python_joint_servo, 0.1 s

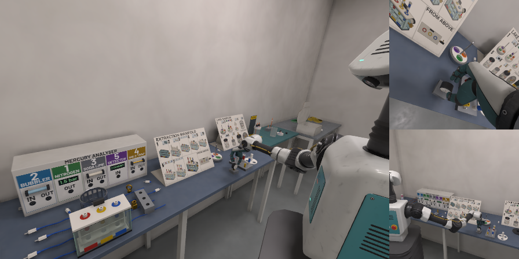R joints 14 57 61 54 -50 1, 424 -696 88, 0 0 -100, 91 -42 0, 33, tips 15 23 124, 23 71 126, 7 71 125, -10 40 66, -21 39 60. Torso joints 441. Base. Camera 157 429 685, 45 -83 -33, -86 -50 7
arm.servo_j([0.244, 0.998, 1.064, 0.942, -0.879, 0.017])
arm.gripper.move(0.033)
arm.move_thumb(0.015, 0.023, 0.124)
arm.move_index(0.023, 0.071, 0.126)
arm.move_middle(0.007, 0.071, 0.125)
arm.move_ring(-0.010, 0.040, 0.066)
arm.move_little(-0.021, 0.039, 0.060)
torso.move(0.441)
base.move(0.000, 0.000, 0.000)

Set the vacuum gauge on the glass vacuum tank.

arm.servo_j([0.294, 0.953, 0.971, 0.965, -0.846, -0.120])
arm.gripper.move(0.022)
arm.move_thumb(0.015, 0.028, 0.124)
arm.move_index(0.023, 0.065, 0.126)
arm.move_middle(0.007, 0.067, 0.125)
